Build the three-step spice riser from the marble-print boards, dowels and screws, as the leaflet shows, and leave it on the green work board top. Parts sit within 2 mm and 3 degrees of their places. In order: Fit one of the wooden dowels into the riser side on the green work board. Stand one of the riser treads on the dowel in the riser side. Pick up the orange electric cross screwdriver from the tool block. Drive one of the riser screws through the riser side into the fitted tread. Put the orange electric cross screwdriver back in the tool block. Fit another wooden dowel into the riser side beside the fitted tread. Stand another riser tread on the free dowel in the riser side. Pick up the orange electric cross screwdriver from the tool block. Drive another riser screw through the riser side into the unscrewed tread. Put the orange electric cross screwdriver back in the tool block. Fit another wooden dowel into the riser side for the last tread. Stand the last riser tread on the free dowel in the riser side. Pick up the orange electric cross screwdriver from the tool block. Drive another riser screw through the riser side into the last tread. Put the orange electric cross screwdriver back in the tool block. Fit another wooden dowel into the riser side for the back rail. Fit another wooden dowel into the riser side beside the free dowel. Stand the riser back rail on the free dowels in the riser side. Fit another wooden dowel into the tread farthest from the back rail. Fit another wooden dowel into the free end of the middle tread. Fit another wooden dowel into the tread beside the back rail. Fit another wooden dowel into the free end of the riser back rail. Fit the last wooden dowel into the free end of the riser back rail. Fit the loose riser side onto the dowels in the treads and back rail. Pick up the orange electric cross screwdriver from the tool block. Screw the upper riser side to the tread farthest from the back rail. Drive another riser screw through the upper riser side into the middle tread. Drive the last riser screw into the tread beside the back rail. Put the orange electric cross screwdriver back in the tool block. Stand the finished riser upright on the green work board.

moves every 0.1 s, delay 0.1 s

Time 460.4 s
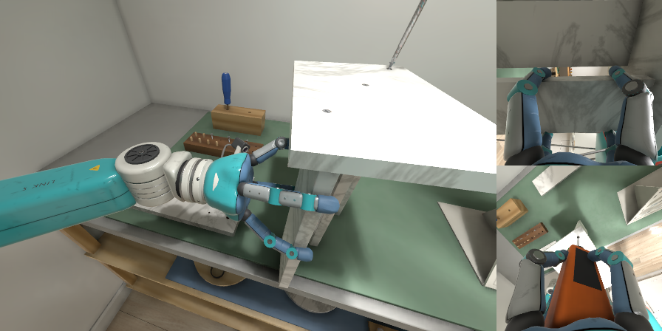C541 R556483326498600502499502400038t500472621i526500622m500523621r474500622e600443267 L519544286598498480513429569117t500562624i559500624m500432623r434500624e403539265 E516541

Li428506472m504556498r566512490
Li428506472m504556498r566512490
Li428506472m504556498r566512490
R503518500 Li428506472m504556498r566512490
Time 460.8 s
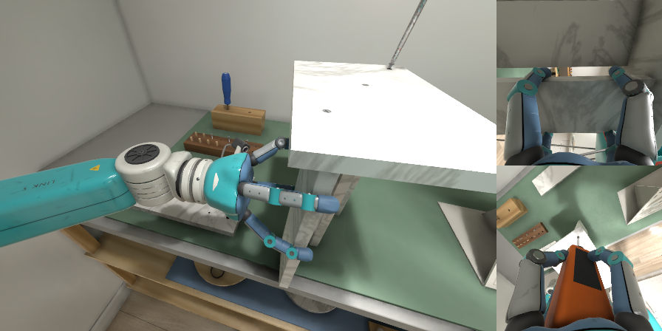C541 R556484326498600502499502400038t500472621i525500622m500523621r474500622e600443267 L519544286598498480513429569117t500562624i559500624m500432623r434500624e403539265 E516541

R503519499 Li428506472m504556498r566512490
Li428506472m504556498r566512490
Li428506472m504556498r566512490
R503519500 Li428506472m504556498r566512490
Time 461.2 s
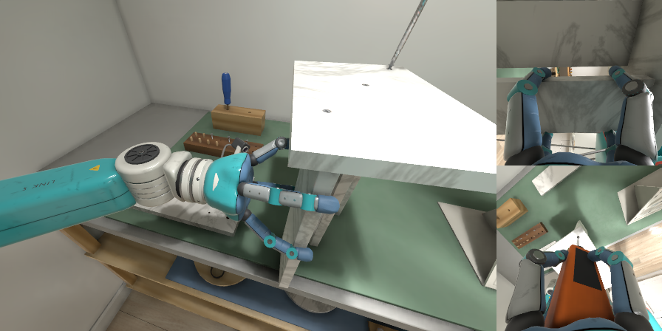C541 R556484326498600502499502400038t500472621i526500622m500523621r474500622e600443267 L519544286598498480513429569117t500562624i559500624m500432623r434500624e403539265 E516541

Li428506472m504556498r566512490
Li428506472m504556498r566512490
Li428506472m504556498r566512490
R503519500 Li428506472m504556498r566512490
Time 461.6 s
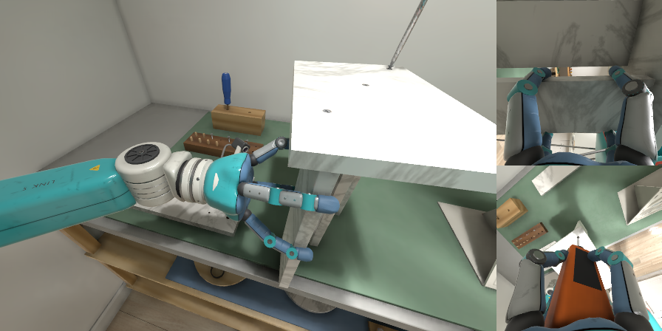C541 R556484326498600502499502400038t500472621i526500622m500523621r474500622e600443267 L519544286598498480513429569117t500562624i559500624m500432623r434500624e403539265 E516541

Li428506472m504556498r566512490
Li428506472m504556498r566512490
Li428506472m504556498r566512490
Li428506472m504556498r566512490
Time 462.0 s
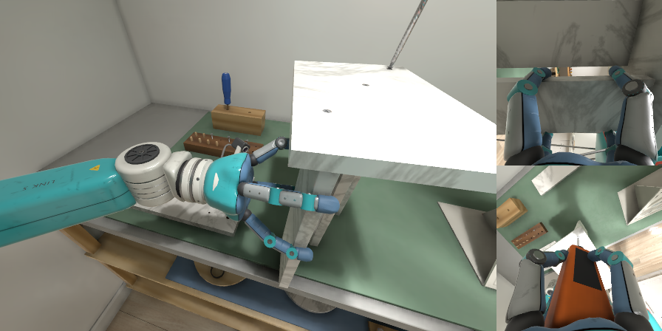C541 R556485326498600502499502400038t500472621i526500622m500523621r474500622e600443267 L519544286598498480513429569117t500562624i559500624m500432623r434500624e403539265 E516541

Li428506472m504556498r566512490
Li428506472m504556498r566512490
R502518499 Li428506472m504556498r566512490
R502518499 Li428506472m504556498r566512490
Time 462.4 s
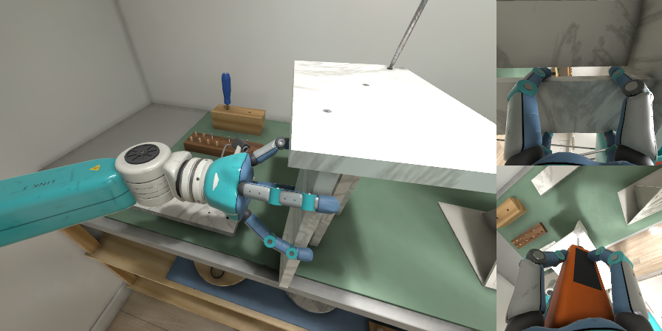C541 R556485326498600502499502400038t500472621i526500622m500523621r474500622e600443267 L519544286598498480513429569117t500562624i559500624m500432623r434500624e403539265 E516541

R502519500 Li428506472m504556498r566512490
Li428506472m504556498r566512490
Li428506472m504556498r566512490
Li428506472m504556498r566512490
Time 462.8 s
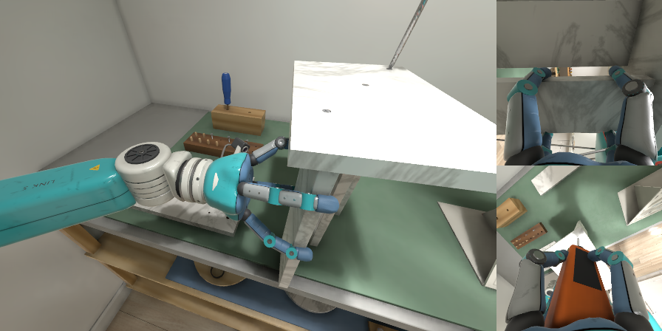C541 R556485326498600502499502400038t500472621i526500622m500523621r474500622e600444268 L519544286598498480513429570117t500562624i559500624m500432623r434500624e403539265 E516541

Li428506472m504556498r566512490
Li428506472m504556498r566512490
Li428506472m504556498r566512490
R503518499 Li428506472m504556498r566512490
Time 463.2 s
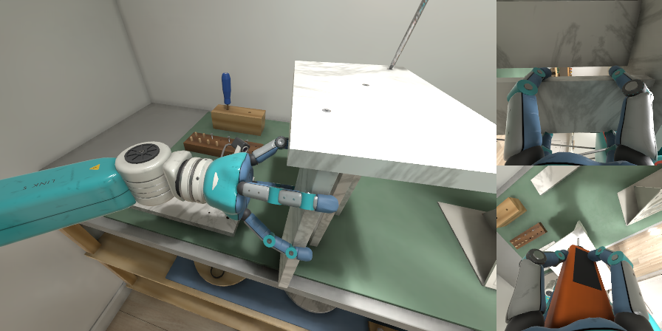C541 R556485326499600502500502400038t500472621i526500622m500523621r474500622e600444268 L519544286598498480513429570117t500562624i559500624m500432623r434500624e403539265 E516541

Li428506472m504556498r566512490
Li428506472m504556498r566512490
R503519500 Li428506472m504556498r566512490
L501499499i428506472m504556498r566512490
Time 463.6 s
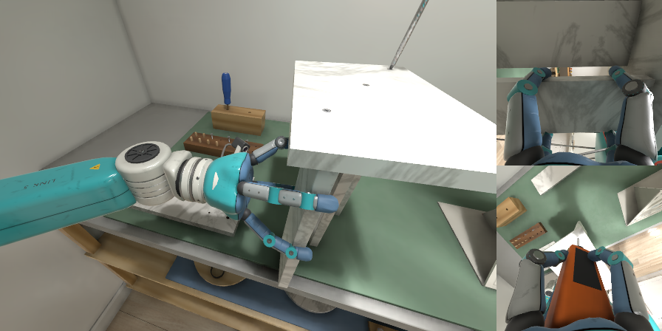C541 R556485326499600502500502400038t500472621i526500622m500523621r474500622e600444267 L519544286598498480513429569117t500562624i559500624m500432623r434500624e403539266 E516541

Li428506472m504556498r566512490
Li428506472m504556498r566512490
Li428506472m503556498r566512490
Li428506472m503556498r566512490
R502516500 Li428506472m503556498r566512490
R502510500 Li428506472m503556498r566512490
R502507500 Li428506472m503556498r566512490
R502506499 Li428506472m503556498r566512490
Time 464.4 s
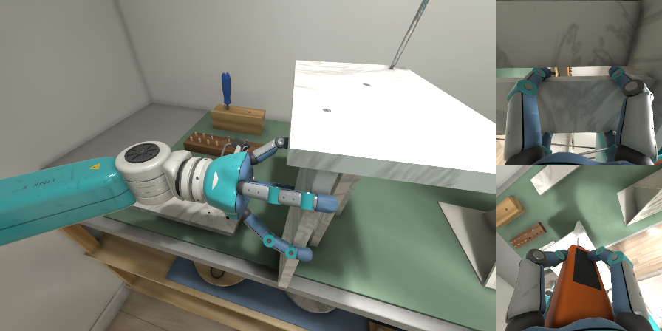C541 R556485326499600501500501400038t500472621i526500622m500523622r474500622e600444267 L519544286598498479513429569117t500562624i559500624m500432623r434500624e402539265 E516541

Li428506472m503556498r566512490
Li428506472m503556498r566512490
Li428506472m503556498r566512490
R501507499 Li428506472m503556498r566512490
R501514499 Li428506472m503556498r566512490
R502520499 Li428506472m503556498r566512490
